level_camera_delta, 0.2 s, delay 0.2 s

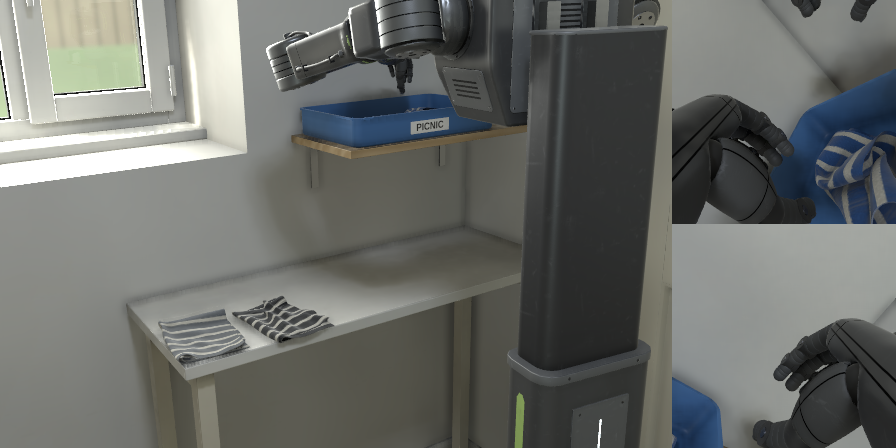R 295 117 1789, -20 74 64, -22 -67 71, 35, tips 12 16 104, 18 63 105, 3 63 105, -10 63 102, -23 65 92. L 160 178 1759, 15 91 40, -32 42 -85, 36, tips 12 -15 104, 17 -64 105, 3 -64 106, -11 -64 102, -23 -66 92. Base. Camera 1420, -1 29 96, 100 3 0

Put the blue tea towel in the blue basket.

R500500500500500500501t500500500i500501500r500500500l500499500 L509507507500503500501t500500500i500501500m500500500r500500500l500500500 B500500500
